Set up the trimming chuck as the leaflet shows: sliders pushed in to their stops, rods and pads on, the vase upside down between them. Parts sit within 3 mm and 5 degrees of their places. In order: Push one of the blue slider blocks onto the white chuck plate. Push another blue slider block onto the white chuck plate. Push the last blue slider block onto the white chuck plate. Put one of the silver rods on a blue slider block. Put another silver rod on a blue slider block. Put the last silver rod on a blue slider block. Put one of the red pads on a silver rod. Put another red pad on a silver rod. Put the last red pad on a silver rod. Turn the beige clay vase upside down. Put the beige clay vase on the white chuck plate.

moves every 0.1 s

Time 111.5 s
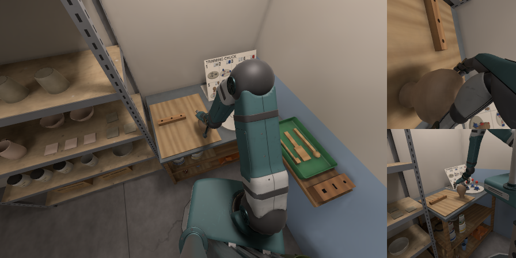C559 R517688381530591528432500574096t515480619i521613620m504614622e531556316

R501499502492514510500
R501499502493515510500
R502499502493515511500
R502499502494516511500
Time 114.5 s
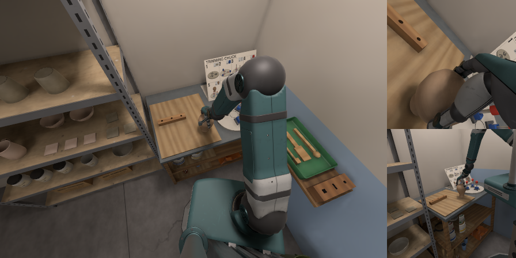C559 R518683382507600502471500596090t515493624i521597625m504598625e535552313

R525462515500506500500
R534461520500508500500
R541463523500509500500
R543466524500509500500
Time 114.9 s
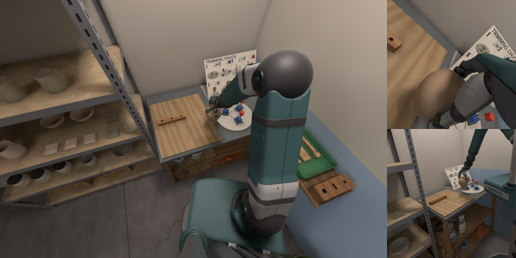C559 R531668390507600501481500598090t515493624i521597625m504598625e541546307

R545470525500509500500
R547472527501509500500
R549476527501509500500
R550481528500509500500
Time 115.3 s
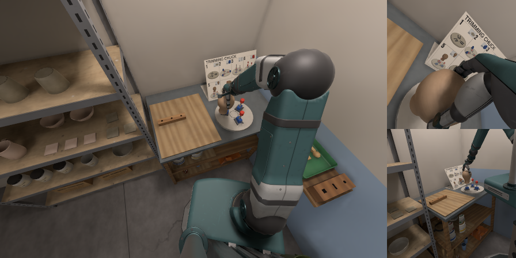C559 R549657400507600500495500600090t515493624i521597625m504598625e548545306

R551492528500509499500
R550504527500508499500
R541523522501506499500
R530536516501504500500
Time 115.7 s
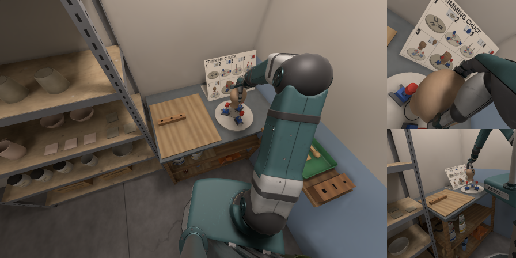C559 R568658411507600499506501600090t515493624i521597625m504598625e555552313

R517540508501503500500
R507533503
R502519500
R501506499
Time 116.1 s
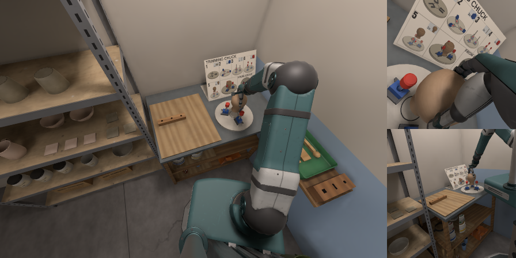C559 R572672414507600499509500600090t515493624i521597625m504598625e558560321

hold
hold
hold
hold
R500504500499499499500
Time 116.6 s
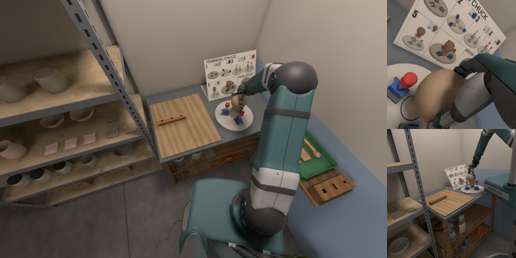C559 R572672414507600500508500600090t515493624i521597625m504598625e558560321

R500510500499498499500
R500513500499498499500
R500514500
R500514499
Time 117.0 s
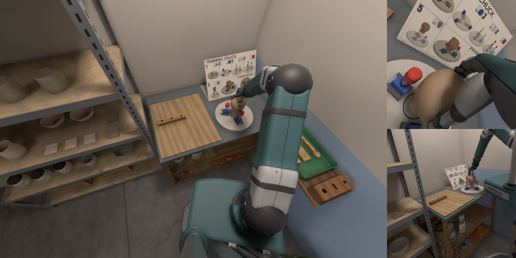C559 R572678414509600498506501600090t515493624i521597625m504598625e559563323

R500514499t501530502i499477501
R500513500
R500511500
R500509499
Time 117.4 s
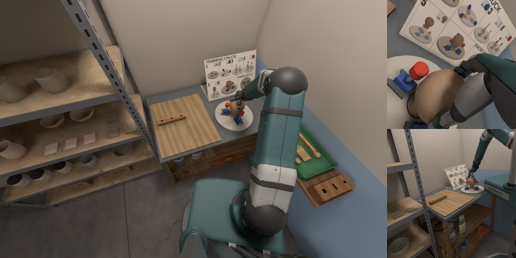C559 R572684414509600498506501600090t515493624i521597625m504598625e559567325

R500506499
hold
hold
R500502500
hold
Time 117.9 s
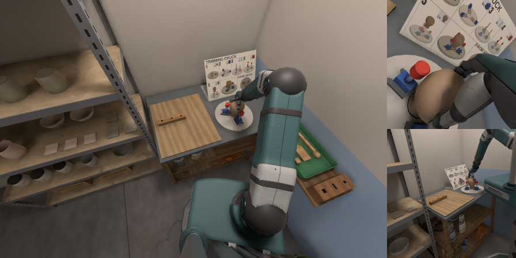C558 R572685414509600498506501600090t515492624i521597625m504598625e559568326

R500503499t500522502i499483501m500491500
R500502499t500507501i499494501m500497500
Rt500499500i500501500m500501500
R500500499t500497500i500503500m500503500
R500498499t500496499i500505500m500505500
R500492500t500489495i500514495m500515496
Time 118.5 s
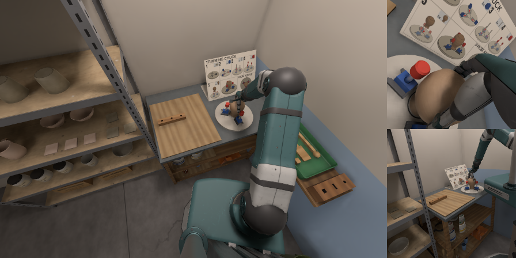C559 R572685414509600498506501600096t515488623i521601625m504601625e559568326

R500484500i500512495m500513496
R500474500t500496498i500507497m500507498
R500467498t500501500
R498461490
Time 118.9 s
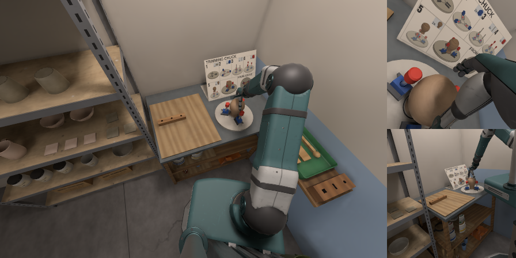C559 R572675413509600499506501600096t515481620i521613621m504613622e558562322

R496460479i500499500
R494466465
R493475455
R493483457
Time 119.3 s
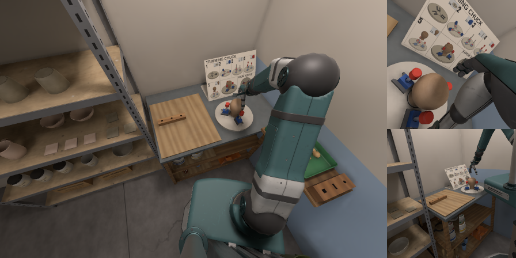C559 R570661401509600499506500600096t515482620i521612621m504612622e556548309

R495488466
R497494482
R499498493
hold
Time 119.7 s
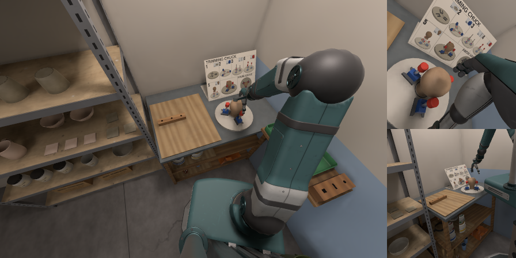C558 R569658392509600499506500600096t515482620i521612621m504612622e555543302

R500500500500500500500
hold
hold
hold
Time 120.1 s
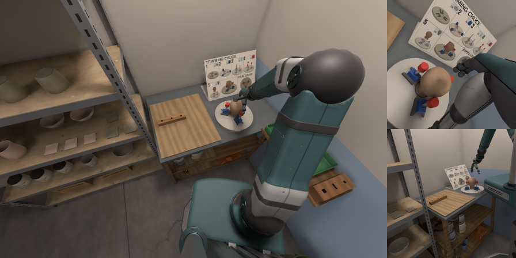C559 R569658391509600499506500600096t515482620i521612621m504612622e555543302

hold
hold
hold
hold
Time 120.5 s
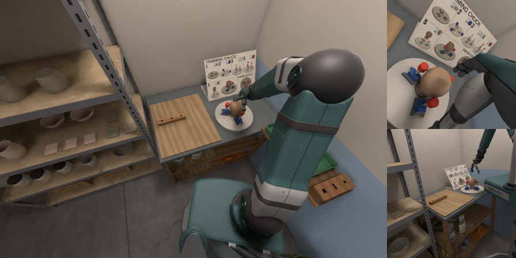C559 R569658391509600499506500600096t515482620i521612621m504612622e555543302

done
